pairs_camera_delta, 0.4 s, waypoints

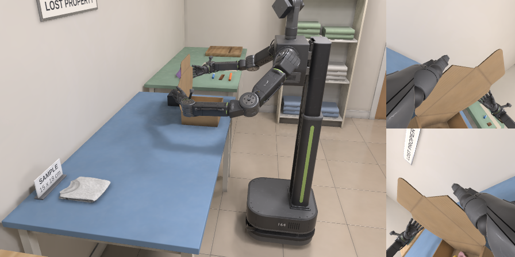R 49 -371 2187, 12 42 -90, -99 6 -10, 25, tips 47 87 62, 22 120 81, 4 129 86, -15 122 82, -33 101 74. L -26 -196 1814, 46 -38 80, 89 18 -42, 24, tips 47 -87 62, 23 -120 82, 4 -128 86, -15 -122 82, -33 -103 71. Base. Camera 821, -1 -91 -42

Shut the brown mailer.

R: position x=+10 y=+3 z=-12 rotation rx=+0.0 ry=-0.2 rz=-0.1 grip=+1 thumb thumb_x=+1 thumb_y=+0 thumb_z=+0 index index_x=+0 index_y=+0 index_z=+1 middle middle_x=+0 middle_y=-1 middle_z=+1 ring ring_x=+0 ring_y=-1 ring_z=+1 little little_x=+0 little_y=+2 little_z=-3 | L: position x=+14 y=-4 z=+7 rotation rx=-0.1 ry=+0.1 rz=+0.2 grip=+1 thumb thumb_x=+1 thumb_y=+0 thumb_z=+0 index index_x=+0 index_y=+0 index_z=+0 middle middle_x=+0 middle_y=+0 middle_z=+0 ring ring_x=+0 ring_y=+0 ring_z=-1 little little_x=+0 little_y=+0 little_z=+0 | base forward=+0 left=+0 turn_left=+0.0
